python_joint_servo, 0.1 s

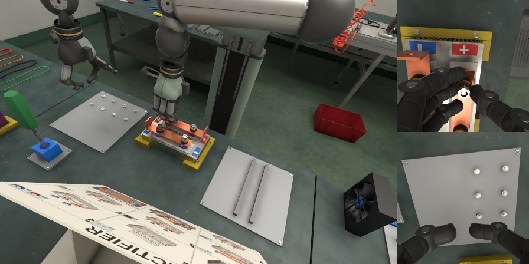R joints 116 44 -126 98 -70 16 -38, 554 -304 127, 1 0 -100, -100 1 -1, 13, tips 0 -16 129, 23 102 129, 0 14 130, -23 101 130. L joints 92 5 -96 89 -84 3 173, 484 -46 87, -2 -2 -100, -100 1 2, 12, tips 0 16 145, 23 -6 146, 0 -13 147, -23 -5 147. Torso joints 721. Base. Camera 903 200 517, -66 -23 -72, -44 89 12
right.servo_j([2.027, 0.764, -2.197, 1.703, -1.226, 0.271, -0.671])
right.gripper.move(0.013)
right.move_thumb(0.000, -0.016, 0.129)
right.move_index(0.023, 0.102, 0.129)
right.move_middle(0.000, 0.014, 0.130)
right.move_ring(-0.023, 0.101, 0.130)
left.servo_j([1.607, 0.085, -1.670, 1.547, -1.459, 0.055, 3.020])
left.gripper.move(0.012)
left.move_thumb(0.000, 0.016, 0.145)
left.move_index(0.023, -0.006, 0.146)
left.move_middle(0.000, -0.013, 0.147)
left.move_ring(-0.023, -0.005, 0.147)
torso.move(0.721)
base.move(0.000, 0.000, 0.000)

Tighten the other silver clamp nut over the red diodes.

right.servo_j([2.028, 0.765, -2.196, 1.703, -1.227, 0.272, -0.672])
right.move_thumb(0.000, -0.016, 0.128)
right.move_index(0.023, 0.102, 0.130)
right.move_ring(-0.023, 0.102, 0.129)
left.servo_j([1.665, 0.078, -1.742, 1.574, -1.393, 0.103, 2.917])
left.gripper.move(0.000)
left.move_thumb(0.000, 0.011, 0.143)
left.move_middle(0.000, -0.010, 0.146)
left.move_ring(-0.023, -0.005, 0.146)
